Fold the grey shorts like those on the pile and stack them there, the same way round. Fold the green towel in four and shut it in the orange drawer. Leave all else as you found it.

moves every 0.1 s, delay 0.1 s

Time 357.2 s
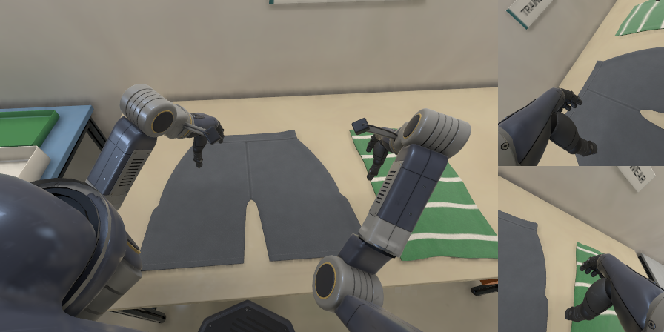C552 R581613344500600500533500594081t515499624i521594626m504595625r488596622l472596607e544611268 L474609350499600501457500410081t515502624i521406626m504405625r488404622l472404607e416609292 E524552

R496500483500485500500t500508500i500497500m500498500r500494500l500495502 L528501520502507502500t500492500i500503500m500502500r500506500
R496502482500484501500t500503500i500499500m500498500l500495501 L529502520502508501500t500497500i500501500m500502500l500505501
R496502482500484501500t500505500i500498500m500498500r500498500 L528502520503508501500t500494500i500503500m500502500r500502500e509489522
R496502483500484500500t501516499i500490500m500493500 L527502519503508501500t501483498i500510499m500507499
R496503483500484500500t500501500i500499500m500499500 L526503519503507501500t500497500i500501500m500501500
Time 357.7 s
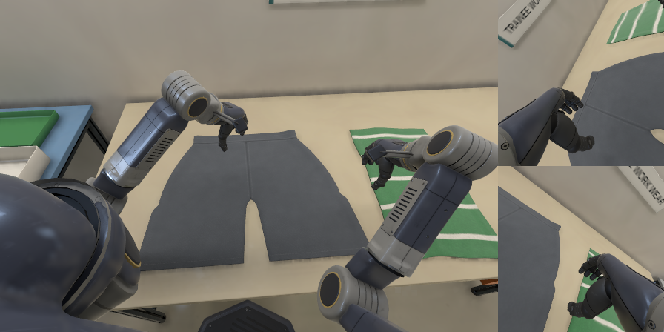C552 R578614334500600500502500600059t515511624i521585626m504586625r488585622l473586610e547615264 L490611363496600505444501417058t515488624i521416626m504414625r488415622l473414610e421603305 E524552

R497503484500485500500i500501500m500499500 L525504519503507501500t500505500i500498500m500501500
R497504485500485501500 L525505518503508502500
R497504485500484501500 L524505517503508502500
R497504485499484500500 L523505516503507501500
R497505485499484500500t500499500 L522506516503507501500
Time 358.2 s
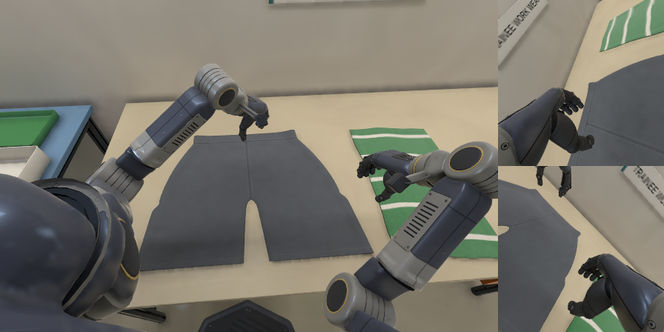C552 R576616326500600500472500596057t515511624i521584626m504584625r488584622l472586610e549617261 L504614374493599510432503427058t515489624i521416625m504417625r488416622l472414610e428599315 E524552

R497505486500484500500 L522506516503508501500e512491512
R497505487500484501500 L521506515503508501500
R498506487500485501500 L520507514503507502500
R499506488500485500500e512503495 L519508514503507502500
R499506489500484500500e527507488 L519508514502508501500
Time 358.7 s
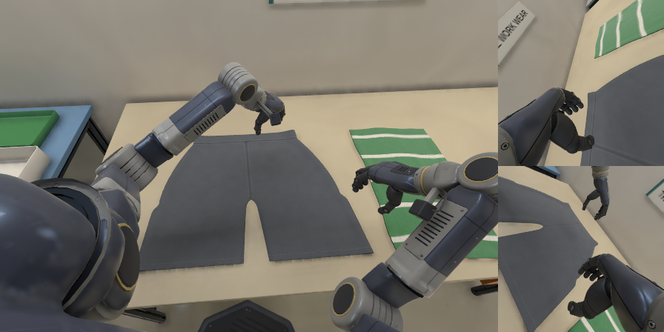C552 R575619319500600501444500583058t515511624i521584626m504584625r488584622l472586610e552618260 L516618383492598515422503438058t515490624i521416625m504417625r488416622l472414610e436595321 E524552

R499507489500484500500e534507483 L518508513502508501500
R499508488499484500500e532505482 L517507512503507501500
R499507489500484501500e529502485 L516508511503507502500
R499507490500485501500e526501487 L515509512503508502500
R499507491500485500500e523499490 L515508511503508501500
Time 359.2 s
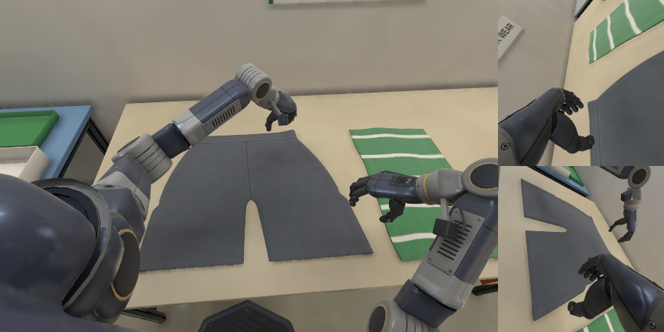C552 R574623314500600500421500562058t515511624i521584626m504584625r488584622l472586610e568622251 L525623391491597520413502450058t515490624i521416625m504417625r488416622l472414610e443591326 E524552

R500508492500484500500e521498491 L514509511503507501500
R501511491500484501500e518498491 L514512511502507501500
R501515490500484501500e514499491 L515515512502507502500
R500519491500484500500e509500492 L515518512503508502500
R500521492500485500500e506500493 L514521511503508501500
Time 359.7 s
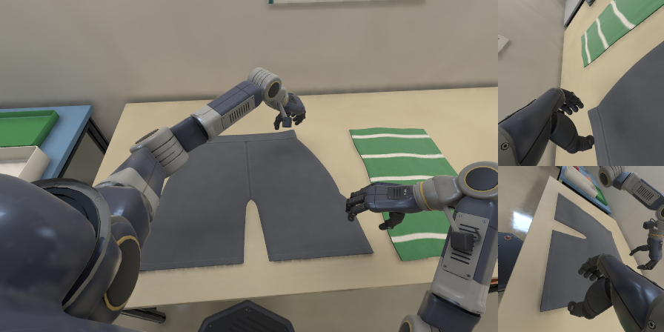C552 R574630309500600500406500535058t515511624i521584626m504584625r488584622l472586610e578621245 L534630398491596525407501463058t515490624i521416625m504417625r488416622l472414610e453589329 E524552

R500520493500487500500 L511521509502506501500
R500518494500488500500 L508518506502505501500
R500514496500491500500 L505513504502504500500
R500509497500494500500e505499498 L503509502501503500500
R500504498e506498498
